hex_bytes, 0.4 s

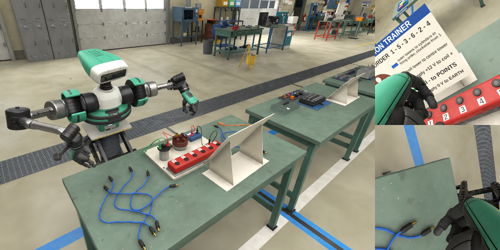R -431 723 886, 57 81 12, -76 47 44, 16, tips 15 25 124, 15 68 125, 6 44 74, -10 40 66, -21 39 59. L 32 626 1264, 0 100 -1, -74 0 68, 10, tips 18 -29 107, 17 -65 108, 6 -43 74, -10 -41 66, -21 -39 60. Base. Camera 917, 2 48 88, 100 -4 0

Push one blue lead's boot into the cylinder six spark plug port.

7E68278E27279E5C62D5E800800800800800800800800800800800800800800800800800800800800800E38800800800800800800800800800800800800800800800800800800
